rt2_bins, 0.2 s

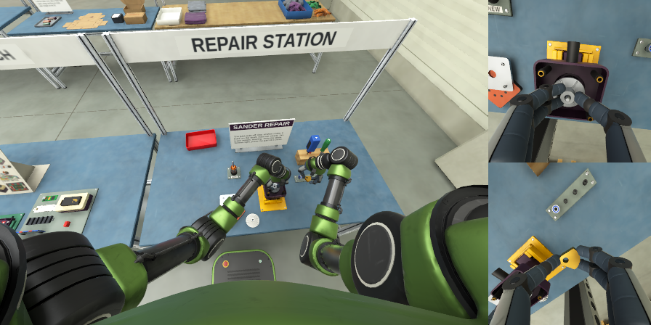R 466 -349 174, -2 -2 -100, -55 -84 3, 21, tips 0 -21 145, 12 18 147, -12 18 146. L 450 -187 142, 0 4 -100, 4 -100 -4, 13, tips 0 15 144, 12 -14 146, -12 -15 146. Base. Head -4 58. Camera 102 -7 944, 53 -4 -85, -7 -100 0

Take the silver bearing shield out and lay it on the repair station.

0 128 128 128 128 128 128 242 128 128 128 128 128 128 128 128 128 128 128 141 128 128 128 255 128 128 128 128 128 128 128 128 128 128 128 128 128 128
